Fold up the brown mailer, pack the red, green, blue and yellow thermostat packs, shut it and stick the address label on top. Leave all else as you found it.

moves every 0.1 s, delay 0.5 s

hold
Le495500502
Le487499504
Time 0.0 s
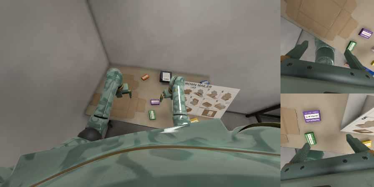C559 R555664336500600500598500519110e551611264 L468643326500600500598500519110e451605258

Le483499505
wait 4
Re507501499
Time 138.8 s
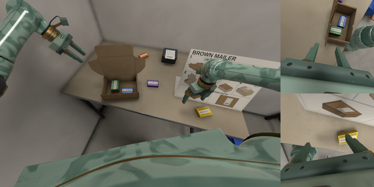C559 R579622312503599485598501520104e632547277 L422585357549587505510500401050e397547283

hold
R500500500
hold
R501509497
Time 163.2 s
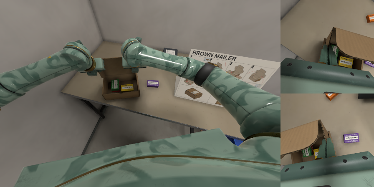C559 R492598352497580560600501503002e564571314 L442598344488580558598499521002e389559272

R503514489517497499500 L499516488516504504500
R504515490517495498500 L498516489516505505500e494510484
R504514491515495498500 L498516490514505505500
R503508495509497498500 L498510494508504503500
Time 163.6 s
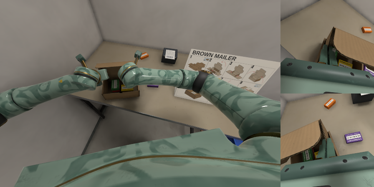C559 R492603346498563578600507497002e565578309 L444603339482563576596494528002e389568266

L499504497
L500501499499500500500
hold
R500499500500499500528 L500502499
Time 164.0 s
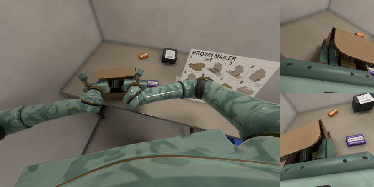C559 R493608342494543590600506504002e567581307 L444608335483543589598494521002e387573260

R502499504500496497500
R504499504500493494500e509482510
R505494489500494495500e509491504
R508489475500495497500e511503496
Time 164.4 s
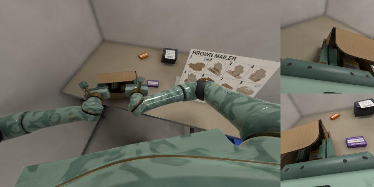C559 R494610340492536593600504507002e568582306 L444610333485535592598495517002e386574258

R522491481498493495500e527491501
R534494498495489491505
R531494509494487489500
R521492513493487489511
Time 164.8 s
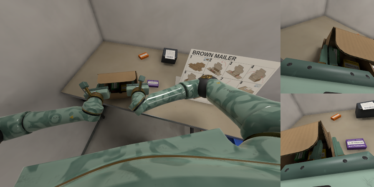C559 R495610342488536593599500513030e570578309 L444610333485535593598495517002e386574258

R514490514493487489500
R512489515493487489516e522454504
R509489515493487489500e518454503
R505488515493486489503
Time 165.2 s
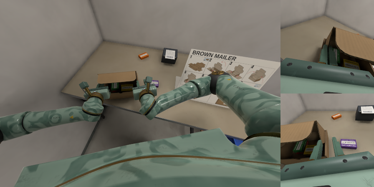C559 R505606336479542588596491527030e585567311 L444610333485535593598495517002e386574258

R502487514493486489500
R500486513494487489504
R498486513494487489500
R497486513493486489504
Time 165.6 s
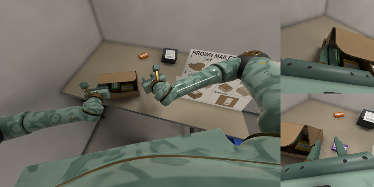C559 R511603342470554579586479546046e595548314 L444610333485535593598495517002e386574258

R497485513493486489500
R497485512493486489504
R497485512494487488500
R497486512494487488504
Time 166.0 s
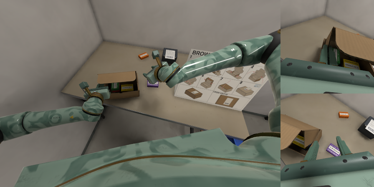C559 R512597348466565567571471564053e598534313 L444610333485535593598495518002e386574258

R495487510493486489500e483474501
R491489506493486489505
R477491501494486489500
R463494495494487490503
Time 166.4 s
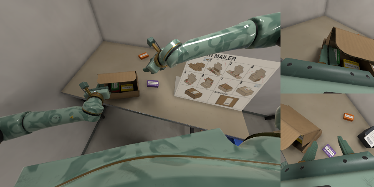C559 R510591354465577553551468580061e595521313 L444610333485535593598495518002e386574258

R453498490494488490500
R450500486494488490505
R449501485494488490500
R449501486494488490504
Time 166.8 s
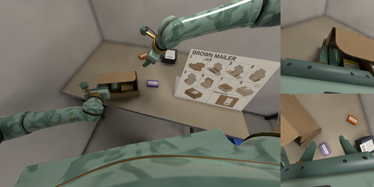C559 R507586358469587539529469591070e585512315 L444610333485535593598496518002e386574258

R449501486494488491500
R453501486495489492500e443509494
R471501491497493495500
R489499497
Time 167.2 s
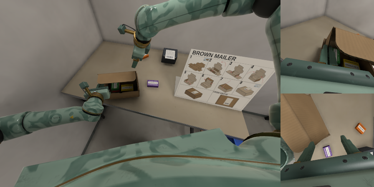C559 R490586354476593528509474596078e569511318 L444610333485535593598495517002e387574258

R500499500
hold
hold
hold
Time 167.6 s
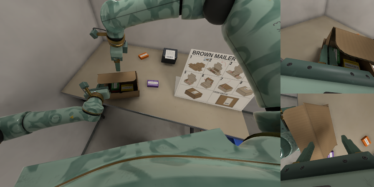C559 R469586348486598516489482598082e544515317 L444610333485535593598495517002e387574258

R502512500 L500501500499500500490
R502522500 L500501500499500500528
R501518500 L499501502498503503500
L498498501499506506500
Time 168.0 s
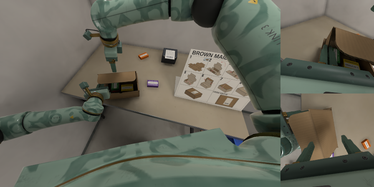C559 R466586347487598515487483598082e540516317 L444611333485535592598495517002e387574258

L499493487499505505500
L497489473499503502500
L481491478495503499500
L464496491491505496500e468462474
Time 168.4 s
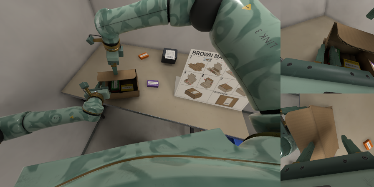C559 R467592347487598515487483598083e540519317 L444611334486536592599497516030e386573258

L465499501487506494497
L475500506485506493500
L483500511485506493500
L486500514485507493497
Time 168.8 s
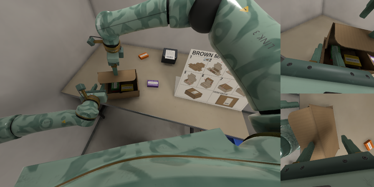C559 R467592347487598515487483598082e540519317 L442608327490537592599502510030e383571254

L490501518485507492500
L493502523485507492500
L497503527485507493500
L499504529485507493497e511476531
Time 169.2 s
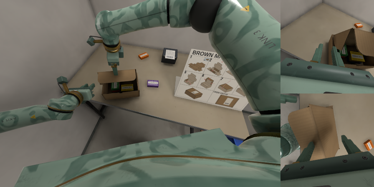C559 R467592347487598515487483598082e540519317 L429607328503556583600493501027e371553244

L500504530485507493500e515475535
L500504531485507493497e519482536
L504508531485507493500
R500501499 L509511531485507492497
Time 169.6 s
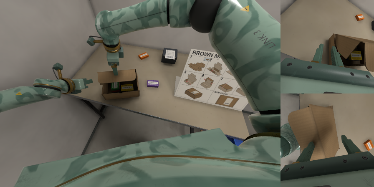C559 R467592347487598515487483598082e540519317 L425609337519571568598480493024e371545249

R499503492 L516518531485507492500
R497506486 L521522530486507493497
R496506486 L520520524488505494500
R497505488 L515515517491504495500
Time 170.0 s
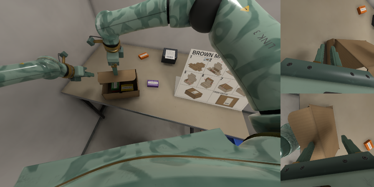C559 R467592347487598515487483598082e540519317 L425611349531580551595470490018e376538261

R498504489 L512512514493503496500
R498504490 L514513512494502497500
R497508489 L525518505495501498500e542520512
R496511486 L532521497
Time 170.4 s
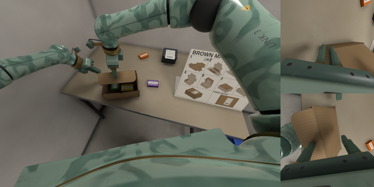C559 R466594343487598515487483598082e540519317 L432619363545584530589457488012e391546277

R496513484e494499498 L526515492
R496513485e493500498 L516507489
R498515488 L506502492
R500517492
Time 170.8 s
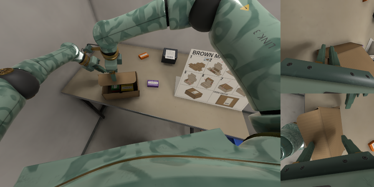C559 R465596339487598515487483598082e540518317 L438625369551584519586450488012e411555289

R501519496
R500518498
R500517501 L500499499
R499514507
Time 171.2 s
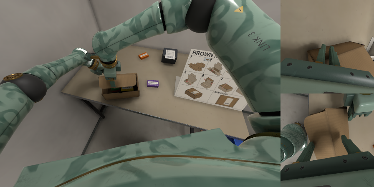C559 R464602333487598515487483598082e537519316 L448630365551584518586450489012e413559288

R499509514 L500500500
R499503518
R498500519
R498499519
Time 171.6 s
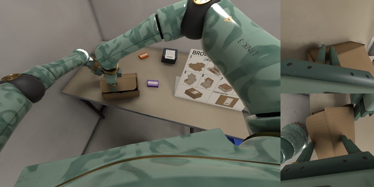C559 R464609331487598515487483598083e536523317 L448630365551584518586450489012e412559288

R499500512501500500500
hold
hold
R500503497501499500480
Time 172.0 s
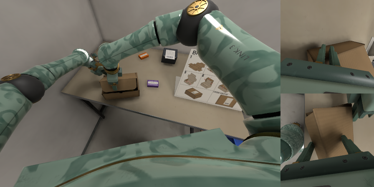C559 R463612337487598515487484598083e535528317 L448630365551584518586450489012e412559288

R500506494501499500485
R501509494
R501511495499500500500
R501513493496500500500
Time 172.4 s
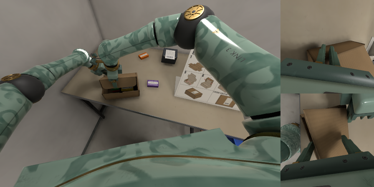C559 R463612341487598515487483598083e534530317 L448630365551584518586450489012e412559288

R501513491494500499517
R502514488491500499500
R502513487489499499505
R502517485489499499500
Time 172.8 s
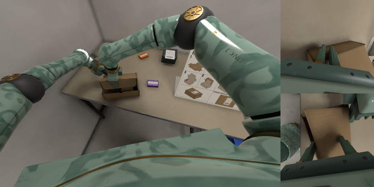C559 R463615339487598516486483597069e534531317 L448630365551584518586450489012e412560288

R502522487490500498500
R502527487
R502531487490500499500
R499500501499500500510
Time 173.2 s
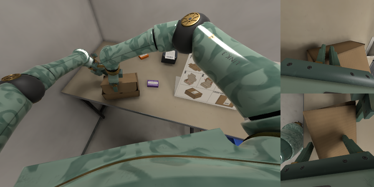C559 R463617336488599508486490598094e534534318 L448630365551584518586450489012e412560288

R500499501
R498499503494500500490
L500499499
R501500496
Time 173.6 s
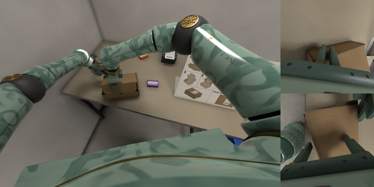C559 R463617337488599509486489598095e534535318 L448630366551584518586450489012e412560289

hold
hold
R501498500501500500496
R501495502502500501500 L500499499500499500500
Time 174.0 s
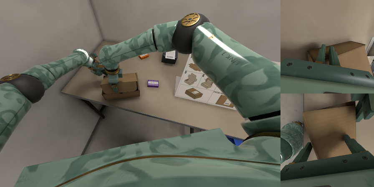C559 R463617337488599509486489598097e534534317 L448630365551584518586450489012e412559288

R501492503503500501500 L499499498
R501492504504500501500
R500495502 L499500499500499500500
R500498501
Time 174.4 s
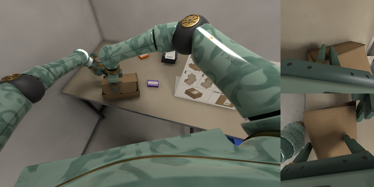C559 R463617337488599508485490598094e534534317 L448630365551584518586450489012e412560288

L500500499
R500500500500500500488
hold
hold
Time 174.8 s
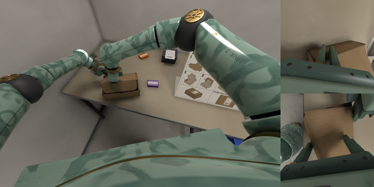C559 R463614338487598512486486598093e536532318 L448630365551584518586450490012e411559287

hold
R500500500501500500487
hold
hold
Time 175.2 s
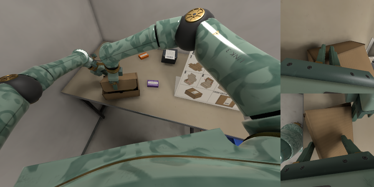C559 R463614338487598512486486598082e536531318 L448630365551584519586450491012e411559287

R500502499
R500505498
R500507498
R500507498
R500507498
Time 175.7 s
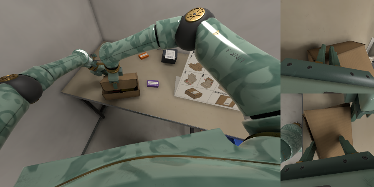C559 R463614338487598513486485598070e536531317 L448630365551584519586450491012e411559287

R500507498498500500500
R500506498
R500505498498499500500
hold
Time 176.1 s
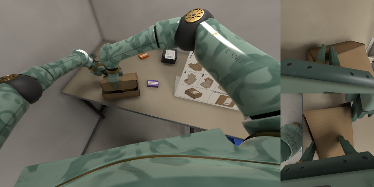C559 R463615338487598514486485598070e535532318 L448630365551584519586450491012e410559287

R500504499498500500500
hold
hold
R500500500500500500500
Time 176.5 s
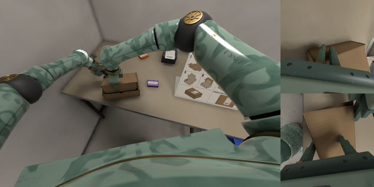C559 R463616337487598513486485598070e535533318 L448630365551584519586450491012e410559287

hold
hold
hold
hold
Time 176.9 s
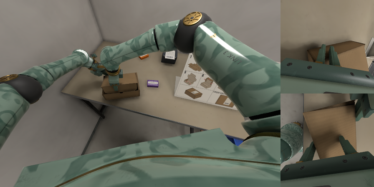C559 R463617337487598512486486598070e535533318 L448630365551584519586450491012e411559287

R499502502501500500500
R499503503 L499500500
hold
hold
hold
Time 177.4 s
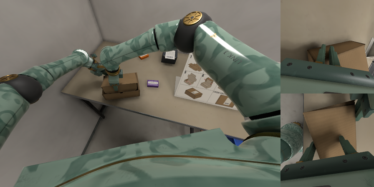C559 R463617337487598512486486598070e535533318 L448630365551584519586450491012e411559287

R500503501500499500500
R500504500498499500500
R500506498496499500505
R501507496495499500500
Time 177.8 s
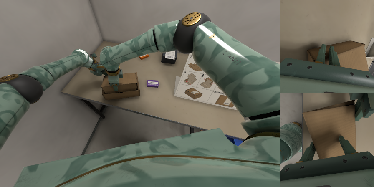C559 R463617337487598513486485598069e535533317 L448630365551584519586450491012e411559287

R501507495495499499509
R501505495495500499500
R500505494495500500506
R501505494496500500500
R501505494496500499504
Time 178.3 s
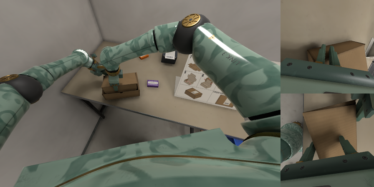C559 R463618337487599511485487598071e535534318 L447630365551584519586450491012e411559287

R501505494496500499500
R501506495496500500500
R500506496497500500500
R500506497
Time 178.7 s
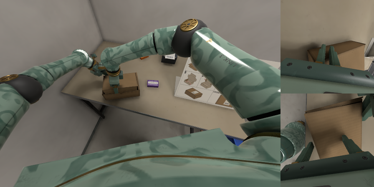C559 R463620335488599504484494599087e535537317 L448631365551584519586450491012e411559287

R500506498
R500506498498500500500
R500506498
R500505497
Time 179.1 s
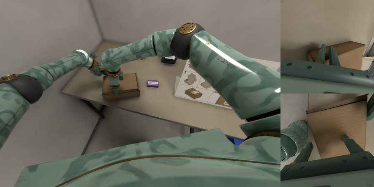C559 R464622333489599500484498599091e535539317 L448631365551584519586450491012e411559287

R500505497499500500503
hold
hold
hold
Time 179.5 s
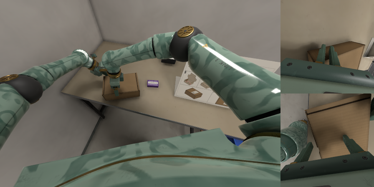C559 R464624333489599499484499599091e534541317 L447631365551584519586450491012e411559287

hold
hold
R500489498 L500485500
R503477500499500500491 L500473500
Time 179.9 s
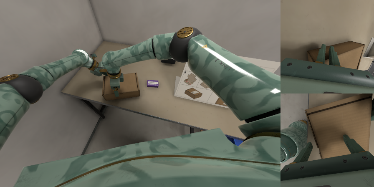C559 R464624333489599500484498599094e534541317 L447631365551584519586450491012e411560287

R518476512505503499500 L500478499
R534485524512507498492e524474507
R542490531515509498500e526473506
R542491531516509498492e525473503
R542490530516509498500e523478502
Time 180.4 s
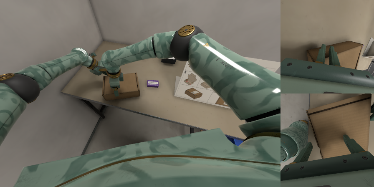C559 R464619333489599500484499599085e536538317 L448625365551584519586450491012e408556286

R543490530517509497491e523483501 L500499499
R543490530517509497500e526494502
R543490531516509498492e528499502
R543491530516509498500e530506502
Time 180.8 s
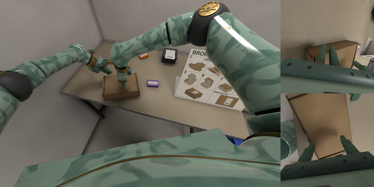C559 R480614345492598521496479598069e546527320 L448623365551584519586450491012e407555286

R543492530517509497492e527508501
R543495529517510497500e527514500
R542498529517510497500e525515499
R542503528516509496500e522523499
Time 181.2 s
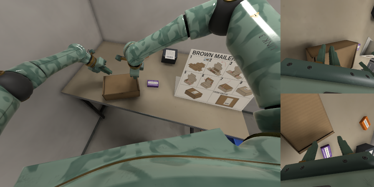C559 R495611357498591542506458591052e555522321 L448623365551584519586450491012e407555287

R542506528515509494500e516525499
R542509528515509493500e514529498
R542512527515509492500e508529498
R542514526515509492500e505532497
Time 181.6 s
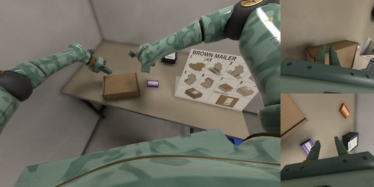C559 R515608372509576564517435574044e570528321 L447623365551584519586450491012e407555287

R541514526516510492500e502534496
R541516526516510493500e496532496
R538515524514508493500
R523508514509505496500
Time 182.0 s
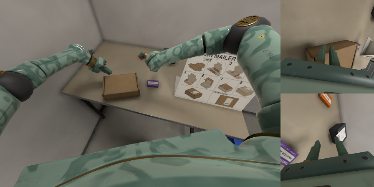C559 R531611382522561576519421558044e575536321 L448623365551584519586450491012e407555287

R508503503
R500500499
hold
hold
